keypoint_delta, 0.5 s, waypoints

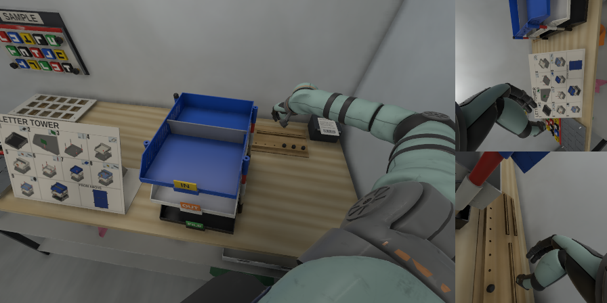R 215 507 628, 23 96 14, -47 -1 88, 33, tips 13 17 104, 18 62 105, 3 62 105. L -484 274 195, -68 71 21, -39 -10 -91, 28, tips 13 -19 105, 18 -59 106, 3 -59 105. Base. Head -34 46. Camera 670, 1 73 68, 100 -2 0

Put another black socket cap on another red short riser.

R541592507499499483508500497t500500500m500500500 L500500500498500496502501504t500500500i500500499 B500500500 E500500
